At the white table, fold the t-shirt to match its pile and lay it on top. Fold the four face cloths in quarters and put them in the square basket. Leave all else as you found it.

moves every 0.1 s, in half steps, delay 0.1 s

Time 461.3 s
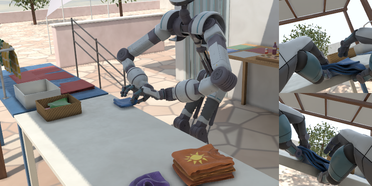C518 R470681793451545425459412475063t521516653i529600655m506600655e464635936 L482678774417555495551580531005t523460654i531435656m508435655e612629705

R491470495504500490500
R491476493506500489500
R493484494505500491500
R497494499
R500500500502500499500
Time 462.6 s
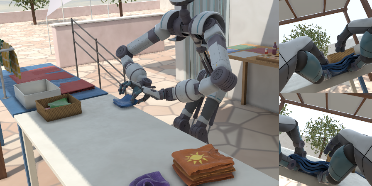C518 R468676792456552427451418471056t521520653i529597655m506597655e462630938 L482678774417555495551580531005t523460654i531435656m508435655e612629705

R501504502503500497500t500504500i500495500m500495500
R501504502i500495500m500495500
R502504499501500497500t500503500i500495500m500495500
R502504499501500497500t500503500i500495500m500495500
R503504501501500497500t500504500i500495500m500495500
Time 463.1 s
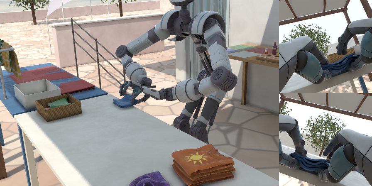C518 R469677792457555428449420469044t521525653i529589655m506589655e462630938 L482678774417555495551580531005t523460654i531435656m508435655e612629705

R503504503t500504500i500495500m500495500
R503504503t500504500i500494500m500494500
R503504501t500504500i501494500m500495500
R503504501t500504500i501494500m500494500
R503504501t500504500i500494500m500494500
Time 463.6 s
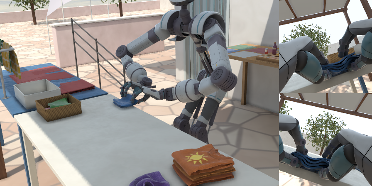C518 R470678792457555428449420469030t521530653i530580655m506581655e462631938 L482678774417555495551580531005t523460654i531435656m508435655e612629705

R503506503t500505500i500494500m500494500
R503504503t500505500i500494500m500494500
R503504503t500505500i500494500m500494500
R503504501t500505500i500494500m500494500
Rt500505500i500493500m500494500
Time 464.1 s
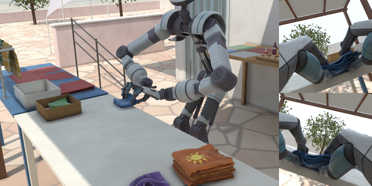C518 R471679793457555428448420469013t521537653i530570655m506571655e463631938 L482678774417555495551580531005t523460654i531435656m508435655e612629705

R500500500t500506500i500493499m500493499
Rt500507500i500492499m500493499
Rt500503499i500493498m500492498
Rt501512497i499491497m500495497
Rt502528491i498483493m501490495
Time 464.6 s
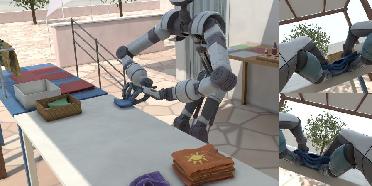C518 R471679793457555428449420469009t521535655i530563655m506565656e463631938 L482678774417555495551580531005t523460654i531435656m508435655e612629705

Rt504542485i498478490m501487493
Rt505545482i499476488m501486492
hold
Rt505542483
hold
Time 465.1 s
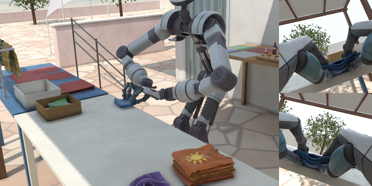C518 R471679793457555428449420469006t521539654i530565655m506566655e463631938 L482678774417555495551580531005t523460654i531435656m508435655e612629705

hold
Rm501485492
R500502500
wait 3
R497484499 L497486499
R492468497e491482504 L492470497
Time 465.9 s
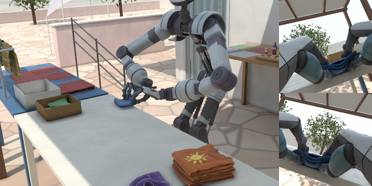C518 R470679793457555428448420469006t522539654i530565655m507566655e463631939 L481677774417555495551580531005t523460654i531434656m508435655e612629705

R485460495e486474504 L486458493
R482458494e486474504 L481458491
R474452489502500499500e486472504 L474454489501500497500
R468450485e486470502 L468450485
R461450484501500497500e483466501 L461450484
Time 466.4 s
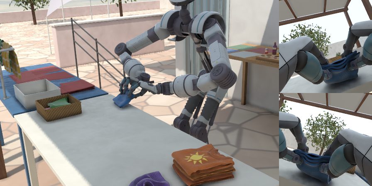C518 R464666790458556429448421468006t522539654i530565656m507566655e459624939 L475665771417556496552579531005t523460654i531435656m508435655e610623702

R456454484e485466500 L456454484501500497500
R452452483e486466502 L451452481
R447452483500500500500e486464502 L447454481
R444458485e486466502 L444460485
R439458484501500497500e487466501 L439458484
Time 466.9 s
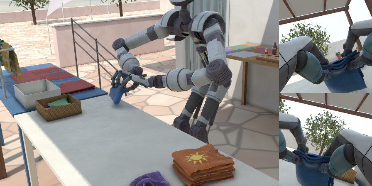C518 R451654786459557429447422468006t522539654i530565655m507566655e455614939 L462652767418557496553578532005t523460654i531435656m508435655e602617700

R437462485e488468503 L437462485501500497500
R437464485e489468500 L437464485
R441470488e491472499 L440468486
R441470488502500499500e491476499 L440472486
R442474490e493478499 L443478487502498499500
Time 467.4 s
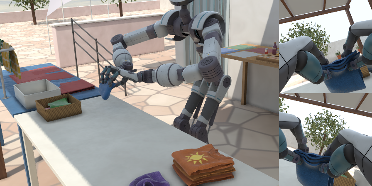C518 R432644781460559430446423467006t522539654i530565655m507566655e452606939 L443643763419558497554577533005t523460654i531435656m508435655e591612701

R444478491e493480499 L444478491
R447478492e494482496 L449478491499500498500
R452486494499500498500e494486496 L451484492
R456484494 L458484492500500500500
R465490495 L465492495
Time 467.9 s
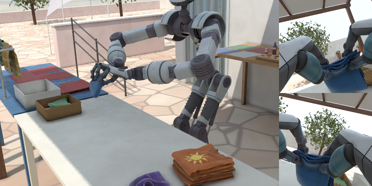C518 R419640780460559430445423467006t522539654i530565655m507566655e451602938 L430638760419559497555577533005t523460654i531435656m508435655e580610702

R479494496 L481494495e484492504
hold
hold
R503500501 L501502502
hold
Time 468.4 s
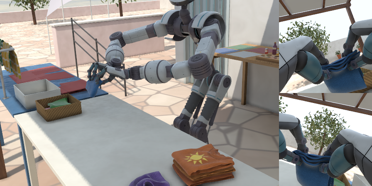C518 R417639779460559430445423467006t522539654i530565655m507566655e450601938 L428638760419559497555577533005t523460654i531435656m508435655e578609703

hold
hold
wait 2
R484498498502500499500 L486498497
R470494495 L470494495501500497500
R461492495501500497500 L458492494
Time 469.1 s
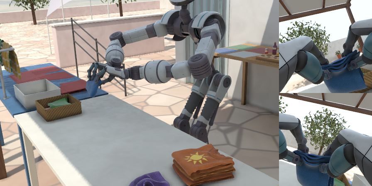C518 R414639779460559430445424466006t522539654i530565655m507566655e450601937 L425637760420560497555576533005t523460654i531435656m508435655e576609704

R456492494e494486492 L455492491501500497500e468486507
R451490492501502497500 L451492492501502497500e464484508
R446490490503502497500 L448490489501502497500e463484511
R443492489503500497500 L443494487503500497500e460486514
R441492488503502497500 L440492486502500495500
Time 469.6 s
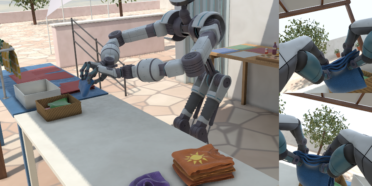C518 R402637776461562431443426466006t522539654i530564655m507566655e448597934 L413635757421561499557575534005t523460654i531435656m508435655e566605707

R438496487502502495500 L438496487502500495500
R437496485503502497500e491490473 L437494483503500497500e456488520
R435498484503502497500e490486470 L434498482502502495500e455484521
R433498480502502495500e489488463 L432498478502502495500e454484524
R431500481502502495500e490490461 L432502478502500495500e452486526
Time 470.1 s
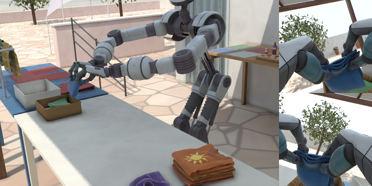C518 R385636772463565433439429465006t521539654i530564655m507565655e446594925 L395635753424565501561571535005t523461654i531435656m508435655e554602713

R432500478503500497500e491488458 L432500478502500495500e450484530
R432502478504502494500 L432504478502502495500e450484532
R434500478504502494500 L433502474502502495500e449484534
R436504477504502494500 L436504472504500494500e450486536
R437506474504502494500 L438504472504500494500e451484538
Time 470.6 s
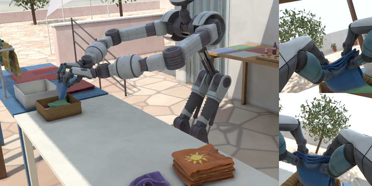C518 R366637766466569435435433463006t521539654i530564655m507565655e443591912 L377635747427569504565567536005t523461654i531435656m508436655e540598722

R438504472504502494500 L438506470504500494500e446482542
R440506471504504494500 L437506468503502492500
R445510473504504494500 L442510470501502493500
R452510474505502496500 L450508473502500495500i497528487
R464514480503502497500t505542483 L463516479
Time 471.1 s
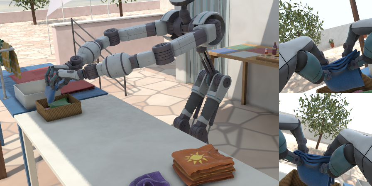C518 R350639759470573438431439462006t521539654i530564655m507565655e442589895 L360638739432573508570561537005t523461655i531435656m508436655e526593735

R474520485 L473518483
R481528491 L485528489499500498500
R488532492 L489532494
R493520499 L494522496
R500508500
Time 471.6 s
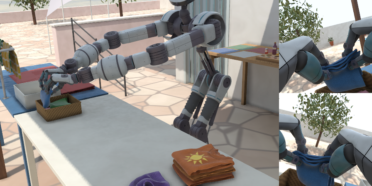C518 R344646755470574439429440462005t521539654i530564655m507565655e444595888 L354645736433574509571560538005t523461655i531436655m508436655e521598743

hold
hold
hold
L499502498
R495502498 L497502497
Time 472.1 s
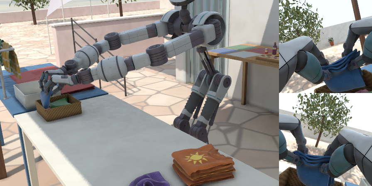C518 R344646756470573439430440462006t521539654i530564655m507565655e444595888 L355644736433574508571560538005t523461655i531436655m508436655e521598743

R489502494502500499500 L491502493
R485504491 L485504491501500497500
R486506493501500497500 L485508491
R490514496 L489512494501498497500
R492520497501500497500 L495520498
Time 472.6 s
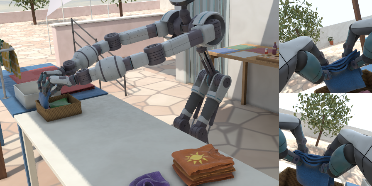C518 R341648754471574440429441462005t521539654i530564655m507565655e445596882 L351647734434575509571559538005t523461655i531436655m508436655e517598749

R497524499 L497522499501500497500
R502522499501500497500 L499522498501500497500
R506518504 L506516504
R515510511502500499500 L517512510501500497500
R526508515502500499500 L525508513501500497500
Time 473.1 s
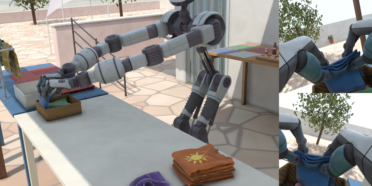C518 R342653754473575440428443461005t521539654i530564655m507565655e445599882 L352652735435576509572557539005t523461655i531436655m508436655e517600749

R529504518501500497500 L530504516501500497500
R529508518503500497500 L531510517e526488459
R524508516503500497500e492472527 L526510515503500497500e521486467
R523510514502500495500 L523512514502500495500e517486473
R522514517502500495500 L524514516502502495500
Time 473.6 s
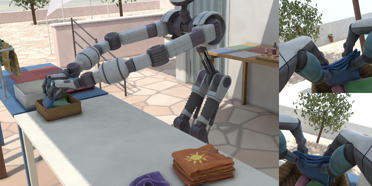C518 R349655759474577442426445461005t521538654i530564655m507565655e443594891 L360654739437577510573555540005t523461655i531436655m508436655e524598739

R521508515502500495500 L522508512502500495500
R522512512504498494500 L522510512504500494500
R520510511504498494500 L519510509503500492500
R517512510503500492500 L517514510503502492500
R515512509505500491500 L515514509503502492500
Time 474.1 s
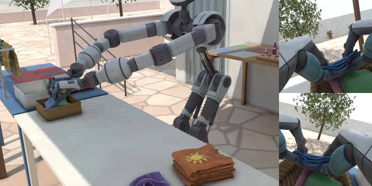C518 R355658762478579443424450459005t521538654i530564655m507565655e443590895 L365657743441580512576550541005t523462655i531436655m508436655e527595734

R513514510506500493500 L515516509503500492500
R512510508504500494500m500486493 L511510506504500494500
R510512509504500494500 L511510506504500494500
R506506504502500495500 L508506503502500495500t504456482
L504504500
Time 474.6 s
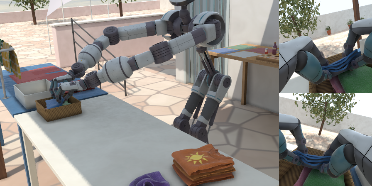C518 R359662765482582446421455458005t521538654i530563655m507565655e442585896 L369660745445582515579545543005t522462655i531436655m508436655e527591733

hold
hold
hold
R501500502
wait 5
R503504501503500497500 L503504501501500497500
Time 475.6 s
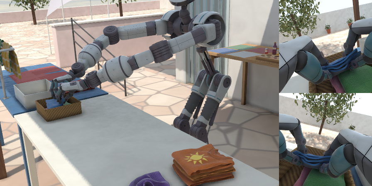C518 R359662765483583446421456458005t521538654i530563655m507564655e442585896 L369661745446583515579544542005t522462655i531436655m508436655e527591733

R503506501504500494500 L503506501502500495500
R503504501504498494500 L503506501503500492500
R503506503504498494500 L503506503504500494500
L503504503
R501502502 L503502501501500497500
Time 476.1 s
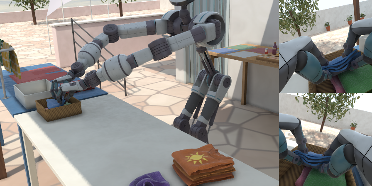C518 R360664765487585448419461456005t521538654i530563655m507564655e442581893 L370662746449584517581540544005t522462655i531437655m508436655e526588734

hold
hold
hold
R500498500501500497500t505540484i498477489m500488494 L500498500501500497500t503458483i498525488m499512493
R500498500503500492500t503525491i499492495m499499497 L500498500504500494500t501475491i499509495m498500497
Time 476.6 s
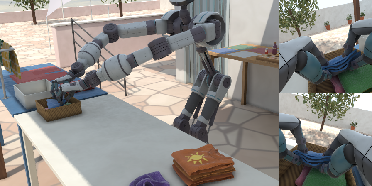C518 R360664765488585449419462456005t521538654i530563655m507564655e442580893 L370662746450585518581538544005t522462655i530437655m508437655e525586735

R503496501505500491500t501502498i499513500m499514500 L502496499503500492500t500498497i500486501m498486500
R505496502505500491500t500490499i499522501m500517500 L504496500504500490500t499510499i500484499m498481500
R506496504507500491500t501488500i500521500m500518500 L505494502504500490500t499513500i499479499m499482500e485456517
R506492504507500491500t501489500i500515499m500514500 L506492504504500490500t500513500i499483498m500487500
R508492503505500491500t500496500i500505499m500506500 L508496503505500491500t500504500i500492500m500495500e490464513
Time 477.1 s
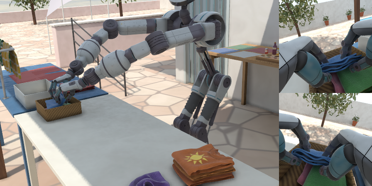C518 R361663766494588452416470455035t521530653i530586655m506585654e442568886 L371661746457588522584530545035t521470653i530415655m506415654e521576739

R507498506505500491500t500499500i500499500m500501500 L508494503503500492500t500499500i501500500e492472508
R506496504506500493500t500501500 L507496506503500492500t500498500i500503501m500501500
R505492502504500494500m500499500 L504490505502500495500i500502500e493472509
R506496504502500495500 L508496503502500495500e497484503
R506498504503500497500 L507498501502500495500e502492499
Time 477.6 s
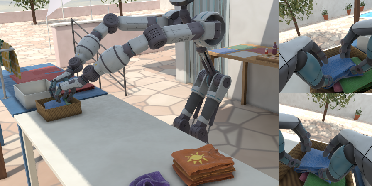C518 R363662767501589455414477454039t522528653i530587655m506588654e444560882 L374660748463589525586523546038t521471653i530413654m506413654e520570740

R505498502503500497500 L505496502e503494497
R504498500 L503498503501500497500e504502494
R503500501 Le503504497
hold
hold
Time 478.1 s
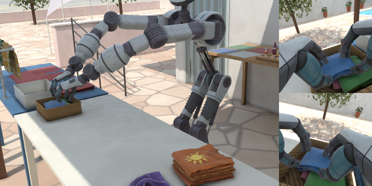C518 R364661768502590456414479454039t522528653i530587655m506588654e444558880 L375660748465590526586521546038t521471653i530413654m506413654e520569739

hold
R509498505501500502500 L511498506498500501500
R517492510498500505500 L519494514497500503500
R524482516495500509500 L524484516495500509500
R526474520493500514500 L528474516492500512500
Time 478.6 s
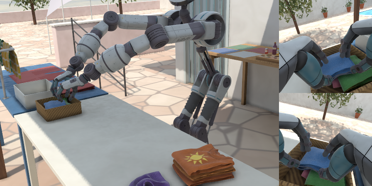C518 R367660769499590456414476454038t522528653i530587655m506588654e443559888 L377659750463590524586523546038t521471653i530413654m506413654e525572733

R526456522491498521500 L531460513489500515500
R525446524491496525500e495530597 L532450510487500516500
R528442525494494522500 L538446508486498514500
R532446524498494516500 L544448506488496507500e541482463
R538450523503494512500 L555454501487494501500e535458470
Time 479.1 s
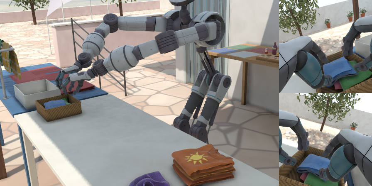C518 R373647775484585451422458453038t522528653i530587655m506588654e442562911 L386646752451586513581539544038t521471653i530413654m506413654e539575720

R543456525508494508500 L566460496487492495500
R546462528511496506500e511454537 L576470490487490490500
R547466530511498506500e510470539 L582472483485488489500
R548476527511498506500e507480538 L585480480485486489500
R546484526512500508500e508488534 L582486479486488488500
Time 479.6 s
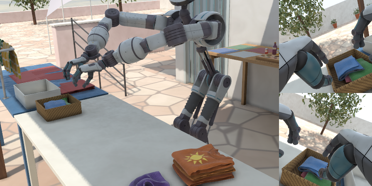C518 R387636784477588457428456447038t522528653i530587655m506588654e445553922 L408635748455589495578542547038t521471653i530413654m506413654e550562712

R544492523513500505500e505496528 L578498474488490488500
R543490515512500504500e503498523 L573494472491490489500
R542498513512502502500e502500514 L572502470493490488500
R541496509512502502500e502488504 L567500468495492489500
R537496506513502501500e502488499 L560500468497494488500e523484493
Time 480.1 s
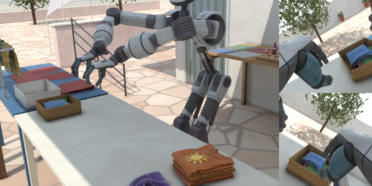C518 R398634789473591468429459443038t522528653i530587655m506588654e446552927 L428634740463592484577540550038t521471653i530413654m506413654e562555706

R534498503513502499500e499498498 L557502470497494488500e537482485
R531504502512502497500e500496496 L551504472498496490500e539488484
R523492499508502499500e502484490 L538492476500496494500e534486488
R520502502508502499500e502484488 L533504480500496494500e525492492
R513500501506500500500 L522502484
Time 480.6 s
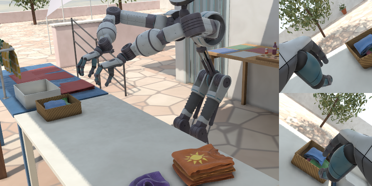C518 R406634790473594477427465441038t522528653i530587655m506587654e446550926 L440634733470594481577535553038t521471653i530413654m506413654e571552702

R506498500 L510498492498500496500
L504502498
hold
hold
hold
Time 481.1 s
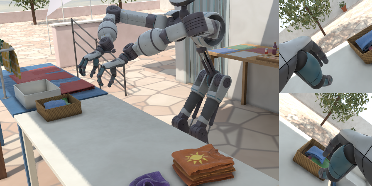C518 R407634790474594478427466440038t522528653i530587655m506587654e446549925 L442634732472594481578534553038t521471653i530413654m506413654e572552702

B500501500
B501503500
B501505501
B501507501
B502510501
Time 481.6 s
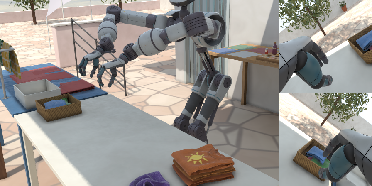C518 R408634788474594478428466440038t522528653i530587655m506587654e447549923 L443634730472594480578534553038t521471653i530413654m506413654e573552700

B502512501
B502514501
B503515501
B504517501
B504519502
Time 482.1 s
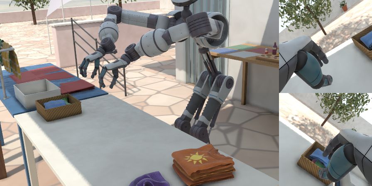C518 R411634779474594478428466440038t522528653i530587655m506587654e450549915 L447634721472594480578534553038t521471653i530413654m506413654e576552692

B504521502
B504523502
B504525502
B505527502
B505528502
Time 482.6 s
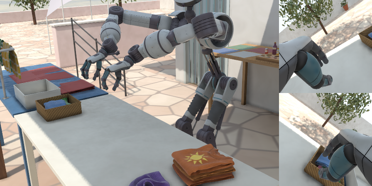C518 R417634764474594478428466439038t522528653i530587655m506587654e454549902 L453634707472594480577534554038t521471653i530413654m506413654e583552680

B505529503
B506531503
B506532503
B506533503
B506535503
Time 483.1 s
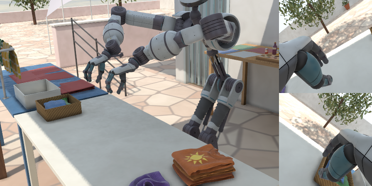C518 R424634746474594478429466438038t522528653i530587655m506587654e460549884 L461634689472594480577534555038t521471653i530413654m506413654e591552664

B507536503
B507536503
L500500500 B507537503
B507538503
B507539503
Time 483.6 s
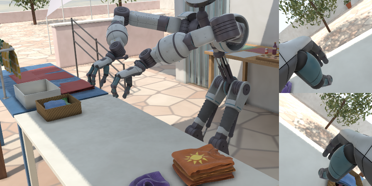C518 R432634727475594477430466438038t522528653i530587655m506587654e467549863 L469634670473594480576534555038t521471653i530413654m506413654e601552644

B507540503
B507540504
B507540504
B507540503
B508541503
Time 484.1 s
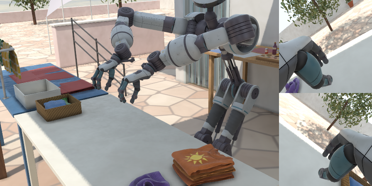C518 R443634701475594477430466437038t522528653i530587655m506587654e475549841 L481634646473594479575534556038t521471653i530413654m506413654e612552624

B508541504
B507540504
B507540503
B507540503
B507539503
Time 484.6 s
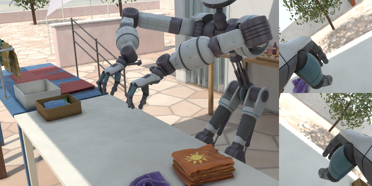C518 R454634678475594477431466436038t522528653i530587655m506587654e484549818 L492634623473594479574534557038t521471653i530413654m506413654e623552603

B507539503
B507538503
B507537504
B507536504
B507536503
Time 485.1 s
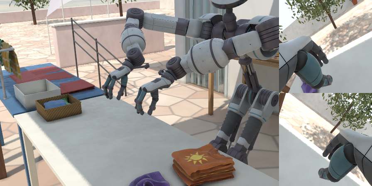C518 R463634657475594476432466435038t522528653i530587655m506587654e492549797 L503634602473594479574534558038t521471653i530413654m506413654e634552583

B506535502
B506533503
B506532503
B506530503
B505529502
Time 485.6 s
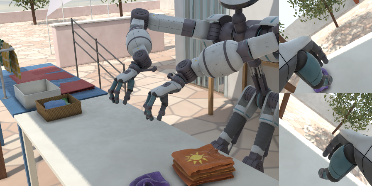C518 R472634639476594476433466434038t522528653i530587655m506587654e499549779 L512634584474594478573534559038t521471653i530413654m506413654e643552567

B505528502
B505526502
B504524502
B504522502
B504521502
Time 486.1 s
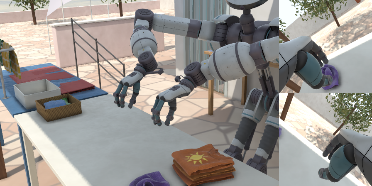C518 R478634626476594476433466434038t522528653i530587655m506587654e505549765 L519634572474594478573534560038t521471653i530413654m506413654e651552554

B504519502
B503517502
B503515501
B502513501
B502511501
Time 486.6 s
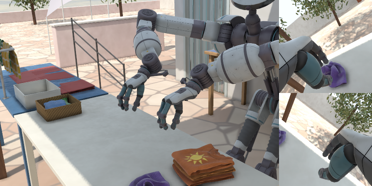C518 R483634616476594476434466433038t522528653i530587655m506587654e509549756 L524634562474594478572534560038t521471653i530413654m506413654e656552546

B502509501
B501507500
B501505500
hold
hold
